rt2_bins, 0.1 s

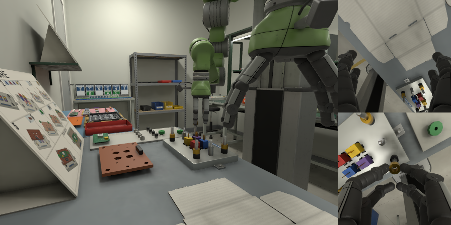R 290 2 87, 0 0 -100, -50 -87 0, 16, tips 19 -15 147, 18 16 147, -18 10 143, -18 -7 143. L 404 398 174, 0 0 -100, 83 -56 0, 126, tips 18 74 147, 18 -74 147, -18 -74 147, -18 74 147. Base. Camera 661 585 228, -38 -91 -16, -92 39 -1

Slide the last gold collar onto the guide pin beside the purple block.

0 128 127 128 128 128 128 254 128 128 128 128 128 128 128 128 128 128 128 128 128 128 128 128 128 128 0 128 128 128 128 128 128 128 128 128 128 128 128 128 128 128
